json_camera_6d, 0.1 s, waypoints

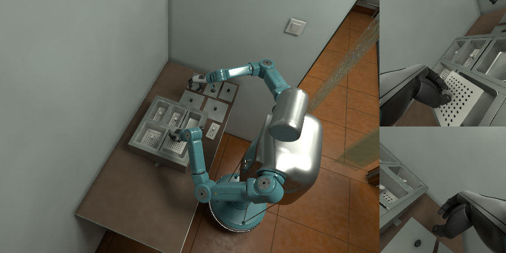R 29 -248 1574, -26 43 86, -90 -44 -6, 28, tips 15 25 125, 22 68 126, 4 68 126. L -73 73 1381, -7 51 85, 81 53 -25, 10, tips 15 -35 125, 21 -60 125, 4 -59 125. Base. Camera 1426, 7 -51 -86
{"right": {"position": [0.029, -0.248, 1.574], "rotation": [-0.354, 0.790, -0.500, -0.897, -0.438, -0.058], "gripper": 0.028, "thumb": [0.015, 0.025, 0.125], "index": [0.022, 0.068, 0.126], "middle": [0.004, 0.068, 0.126]}, "left": {"position": [-0.073, 0.073, 1.381], "rotation": [0.583, -0.674, 0.454, 0.809, 0.530, -0.253], "gripper": 0.010, "thumb": [0.015, -0.035, 0.125], "index": [0.021, -0.060, 0.125], "middle": [0.004, -0.059, 0.125]}, "base": [0.000, 0.000, 0.000]}

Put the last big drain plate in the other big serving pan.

{"right": {"position": [0.029, -0.248, 1.574], "rotation": [-0.361, 0.785, -0.503, -0.895, -0.444, -0.051], "gripper": 0.029, "thumb": [0.015, 0.025, 0.125], "index": [0.022, 0.068, 0.126], "middle": [0.004, 0.068, 0.126]}, "left": {"position": [-0.073, 0.077, 1.402], "rotation": [0.586, -0.673, 0.450, 0.807, 0.537, -0.247], "gripper": 0.000, "thumb": [0.016, -0.046, 0.121], "index": [0.020, -0.053, 0.123], "middle": [0.005, -0.055, 0.124]}, "base": [0.000, 0.000, 0.000]}
